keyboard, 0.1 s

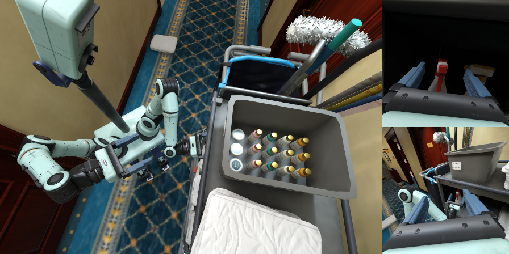R -132 537 149, 83 18 52, 54 -3 -84, 84. L 156 782 247, 97 -24 7, 7 0 -100, 94. Camera 1956, 4 92 39, 100 -5 0

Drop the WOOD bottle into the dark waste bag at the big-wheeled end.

L> a7 f18 s20 e2 j4
